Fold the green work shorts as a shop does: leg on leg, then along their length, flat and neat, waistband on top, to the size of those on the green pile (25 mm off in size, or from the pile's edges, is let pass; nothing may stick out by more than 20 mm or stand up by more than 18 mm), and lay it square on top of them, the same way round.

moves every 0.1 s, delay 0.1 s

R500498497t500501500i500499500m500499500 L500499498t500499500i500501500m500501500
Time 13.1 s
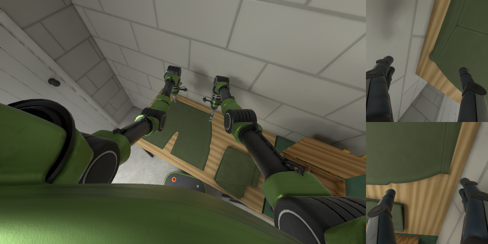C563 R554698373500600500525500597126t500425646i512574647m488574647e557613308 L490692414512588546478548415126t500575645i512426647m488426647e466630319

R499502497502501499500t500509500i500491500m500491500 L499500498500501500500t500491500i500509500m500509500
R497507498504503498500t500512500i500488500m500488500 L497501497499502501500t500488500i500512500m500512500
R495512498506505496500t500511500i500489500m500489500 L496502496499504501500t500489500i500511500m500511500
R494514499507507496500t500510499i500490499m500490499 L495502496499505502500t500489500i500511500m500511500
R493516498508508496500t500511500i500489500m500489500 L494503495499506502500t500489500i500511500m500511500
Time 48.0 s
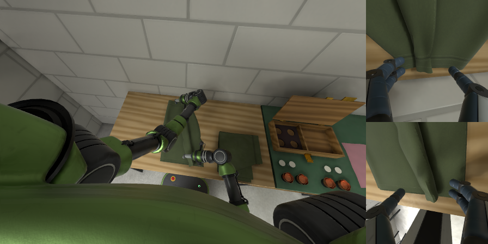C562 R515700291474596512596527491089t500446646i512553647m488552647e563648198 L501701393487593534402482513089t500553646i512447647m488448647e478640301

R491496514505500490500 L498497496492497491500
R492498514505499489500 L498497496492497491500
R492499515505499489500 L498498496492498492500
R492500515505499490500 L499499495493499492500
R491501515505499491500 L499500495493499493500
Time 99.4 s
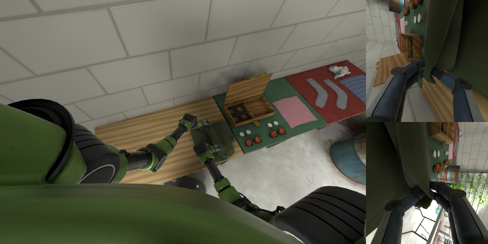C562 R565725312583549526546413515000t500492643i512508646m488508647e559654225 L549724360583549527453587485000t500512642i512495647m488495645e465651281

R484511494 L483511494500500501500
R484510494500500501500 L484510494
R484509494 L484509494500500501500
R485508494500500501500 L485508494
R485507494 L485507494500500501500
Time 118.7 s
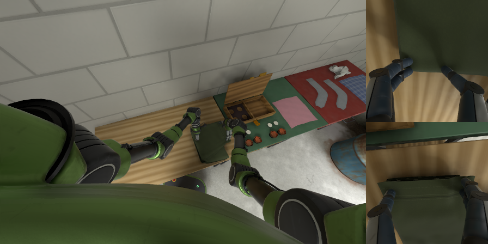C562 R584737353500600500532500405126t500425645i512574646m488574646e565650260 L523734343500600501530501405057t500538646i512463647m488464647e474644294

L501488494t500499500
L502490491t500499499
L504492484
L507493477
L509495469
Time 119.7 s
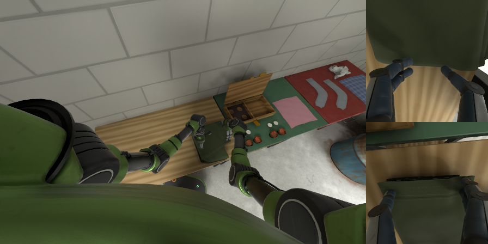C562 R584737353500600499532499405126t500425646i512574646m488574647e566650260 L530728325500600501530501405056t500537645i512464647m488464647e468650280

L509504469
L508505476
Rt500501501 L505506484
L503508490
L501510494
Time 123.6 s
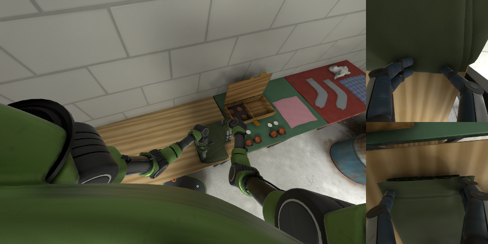C562 R584737353500600499532499405126t500425645i512574647m488574647e566650260 L534737312500600501530501405055t500537646i512464646m488465646e468652275

R500501498 Lt500510500i500490501m500491501
R500499498 L499500499t500521500i500479501m500483501
R500497499 L499497499t500532498i500467498m500475500
R499495499t500502500 L499495500t500540495i500460496m500467498
R499493499m500499500 L499493500t500539491i500454490m500473498
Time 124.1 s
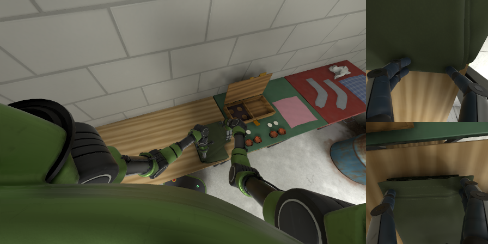C562 R584737353500600499532499405126t500425646i512573647m488573647e565650260 L534736312500600501530501405083t500553646i512454648m488451647e467652274

R499491499i500501500 L499492500t500520497i500465489m500485500
R499490499t500499500m500501500 L499491499t500499502i500480492m500495500
R499490499t500498499m500502499 L499490499t500489506i500505503
R500490499 L499490499t500489505i500517509
R500490499 L498490499i500515508
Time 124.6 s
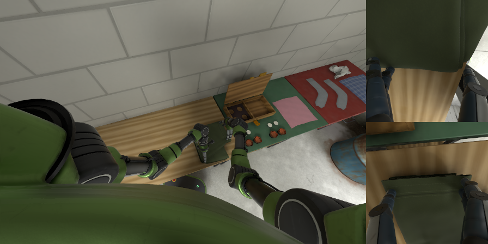C563 R584733353501600499532499405126t500426646i512574647m488573647e565650258 L533733312500600501530501405126t500581643i512407637m488426646e466652273

R500490500 L498491499501501500500i500507502
R499492500 L498492499502504500500
R499494500 L496493499505508500500i500498498
R499496499 L494493500508513499500i500501499
L490493500510516499500
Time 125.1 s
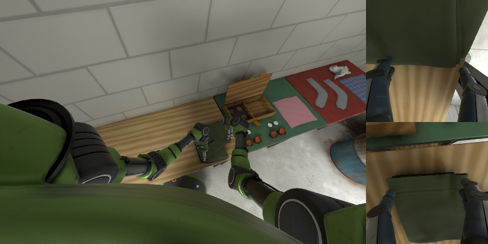C563 R584730353501600499532499405126t500425645i512574647m488574646e564651257 L533729312500600503526503403126t500575645i512424646m488426646e465652272

L486493502511518499500
L482493503512519499500
L479493505512519498500
L477493506512520498500
L474494507512520499500
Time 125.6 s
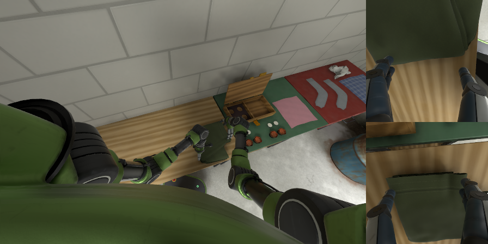C562 R584729353500600499532499405126t500425645i512574647m488574646e564651257 L527726314505598519500519402126t500575645i512426646m488426646e458654266

L473495507512520499500
L472495507513520499500
L472496508513520499500
L472496508513520499500
L473498508512520498500
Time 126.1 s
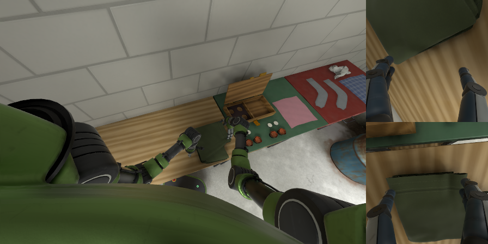C562 R584729353500600499532499405126t500425645i512574647m488574646e565651257 L516724318516593534472537411126t500575645i512426646m488426646e448655257

L475499508512520497500
L477500508511520496500
L478500507509519493500
L479500507508519492500
L480501506507519491500
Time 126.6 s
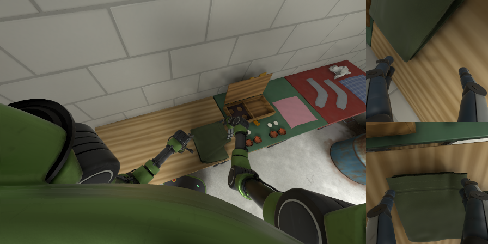C562 R584729353501600499532499405126t500425645i512574647m488574646e565651257 L506723322532585541450552431126t500575645i512426646m488426646e440653247

L481501507507519491500
L481501507506519491500
L482501507506518491500
L483502506506517491500
L483503506506517492500
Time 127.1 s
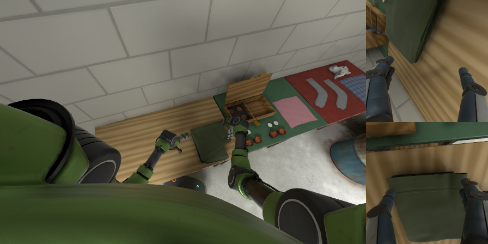C562 R584729353501600499532499405126t500425645i512574647m488574646e565651257 L498723325555575536442566452126t500575645i512426646m488426646e439652238

L484503506506516492500
L485503507506516492500
L486503506505515493500
L487503506505514493500
L488504505504513494500
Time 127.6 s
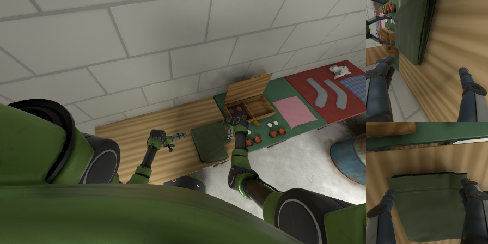C562 R584729353501600499532499405126t500425645i512574647m488574646e565651257 L492725328572565526442576472126t500575645i512426646m488426646e445652237

L489504505504512494500
L489503505504512495500
L490503504503511495500
L492503504503510495500
L494503503502507497500
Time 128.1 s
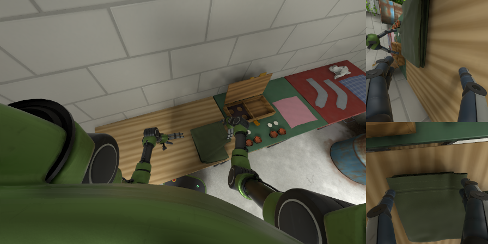C562 R584729353501600499532499405126t500425645i512574647m488574646e565651257 L487726331581556515445583487126t500575645i512426646m488426646e449653242

L496501501502504498500
hold
hold
hold
hold
